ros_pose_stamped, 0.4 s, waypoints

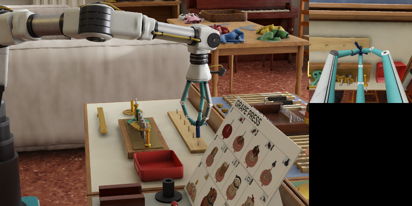R 679 -401 97, -1 0 -100, -60 -80 1, 9, tips 0 -10 199, 9 6 199, -10 6 200. Camera 84 -1965 616, 26 93 -26, 96 -28 -2
pose: {position: {x: 0.6792, y: -0.4006, z: 0.0973}, orientation: {x: 0.948, y: -0.319, z: -0.004, w: 0.002}}
gripper: {position: 0.0089}
thumb: {thumb_x: 0.0000, thumb_y: -0.0099, thumb_z: 0.1990}
index: {index_x: 0.0094, index_y: 0.0059, index_z: 0.1989}
middle: {middle_x: -0.0099, middle_y: 0.0062, middle_z: 0.1995}

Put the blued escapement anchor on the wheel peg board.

pose: {position: {x: 0.6798, y: -0.4010, z: 0.0933}, orientation: {x: 0.948, y: -0.320, z: 0.000, w: 0.002}}
gripper: {position: 0.0000}
thumb: {thumb_x: 0.0000, thumb_y: -0.0034, thumb_z: 0.1965}
index: {index_x: 0.0012, index_y: 0.0022, index_z: 0.1959}
middle: {middle_x: -0.0006, middle_y: 0.0009, middle_z: 0.1957}
